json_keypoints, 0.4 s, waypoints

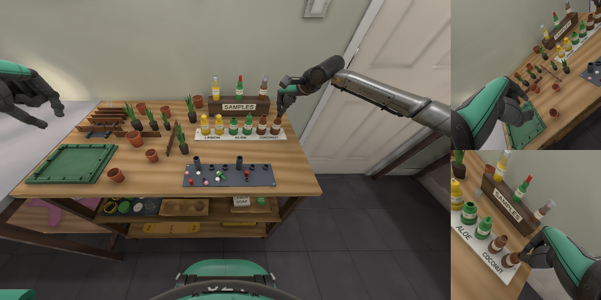R 642 -221 113, 0 0 -100, 96 27 0, 0, tips 15 42 125, 16 53 126, 6 43 72, -10 40 64, -21 39 58. L 392 370 274, 0 0 -100, -98 18 0, 11, tips 14 -29 124, 15 -66 125, 7 -43 74, -10 -40 66, -21 -39 60. Base. Head 0 42. Camera 132 0 464, 66 0 -75, 0 -100 0
{"right": {"points": [642.4, -220.2, 233.0, 632.7, -223.5, 113.0, 651.9, -218.0, 113.0], "thumb": [14.7, 42.5, 124.8], "index": [16.3, 53.1, 125.8], "middle": [6.1, 43.4, 71.9], "ring": [-9.8, 40.4, 64.2], "little": [-21.4, 39.1, 58.2]}, "left": {"points": [392.1, 369.7, 394.0, 376.8, 372.3, 274.0, 407.5, 366.8, 274.1], "thumb": [14.4, -28.6, 124.3], "index": [14.8, -66.4, 125.4], "middle": [6.6, -43.4, 74.3], "ring": [-9.5, -40.1, 65.9], "little": [-21.1, -39.0, 59.7]}, "base": [0.0, 0.0, 0.000], "head": [0.000, 0.733]}

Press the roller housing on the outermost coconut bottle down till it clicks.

{"right": {"points": [642.2, -220.5, 215.9, 632.4, -223.7, 95.9, 651.7, -218.3, 95.9], "thumb": [16.4, 53.7, 120.7], "index": [18.4, 42.1, 121.6], "middle": [6.1, 43.5, 67.1], "ring": [-9.8, 41.3, 61.3], "little": [-21.2, 40.0, 55.4]}, "left": {"points": [391.7, 369.9, 394.0, 376.5, 372.5, 274.0, 407.1, 367.0, 274.0], "thumb": [14.4, -28.9, 124.3], "index": [14.7, -66.0, 125.3], "middle": [6.6, -43.4, 74.4], "ring": [-9.6, -40.3, 65.5], "little": [-20.9, -38.9, 59.7]}}
